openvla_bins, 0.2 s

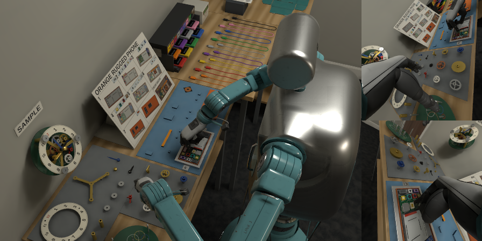R 41 106 1557, 1 68 73, -93 27 -24, 0, tips 21 44 80, 16 53 126, 6 44 74. L -100 260 1264, 1 68 73, 50 63 -59, 96, tips 15 12 123, 21 -106 124, 4 -106 125. Base. Camera 1253, -1 -68 -73

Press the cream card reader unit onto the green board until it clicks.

136 128 129 129 130 129 0 128 128 128 129 124 127 128 128 128 128 128 128 128 128 128 255 128 128 128 128 128 128 128 128 128 128 128 128
